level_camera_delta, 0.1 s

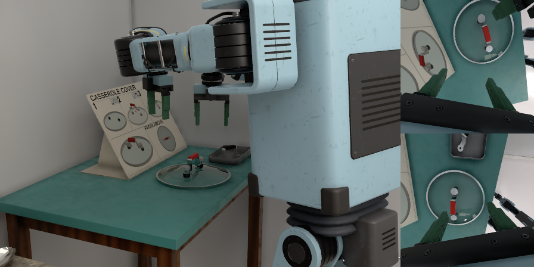R 36 348 1550, 0 100 1, 99 0 -11, 80. L -130 311 1511, 1 100 1, 54 1 -84, 80. Base. Camera 528, 0 24 97, 100 0 0

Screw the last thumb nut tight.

done
